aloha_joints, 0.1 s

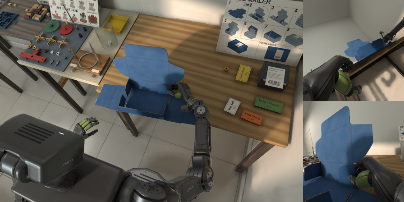R joints 28 23 -27 72 112 -39 -36, 579 -73 921, 8 86 -50, 85 20 48, 0, tips 22 45 122, 20 62 125, 4 50 124, -13 53 121, -28 55 109. L joints -38 12 18 96 -34 59 50, 287 259 828, 78 -44 -44, -39 21 -90, 58, tips 15 -10 124, 21 -83 125, 4 -83 125, -12 -84 122, -26 -82 111. Torso joints 468. Base. Camera 50 -325 1866, 40 29 -87, 37 -92 -14
[-0.666, 0.214, 0.312, 1.671, -0.590, 1.036, 0.864, 0.61, 0.015, -0.010, 0.124, 0.021, -0.083, 0.125, 0.004, -0.083, 0.125, -0.012, -0.084, 0.122, -0.026, -0.082, 0.111, 0.495, 0.408, -0.467, 1.251, 1.950, -0.685, -0.627, 0.00, 0.022, 0.045, 0.122, 0.020, 0.062, 0.125, 0.004, 0.050, 0.124, -0.013, 0.053, 0.121, -0.028, 0.055, 0.109, 0.468, 0.000, 0.000, 0.000]

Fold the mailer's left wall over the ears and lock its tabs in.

[-0.666, 0.214, 0.312, 1.672, -0.590, 1.035, 0.865, 0.60, 0.015, -0.010, 0.124, 0.021, -0.083, 0.125, 0.004, -0.083, 0.125, -0.012, -0.085, 0.122, -0.027, -0.086, 0.109, 0.471, 0.409, -0.451, 1.272, 1.943, -0.650, -0.638, 0.00, 0.009, 0.053, 0.118, 0.021, 0.050, 0.120, 0.005, 0.045, 0.122, -0.013, 0.053, 0.121, -0.027, 0.055, 0.109, 0.468, 0.000, 0.000, 0.000]
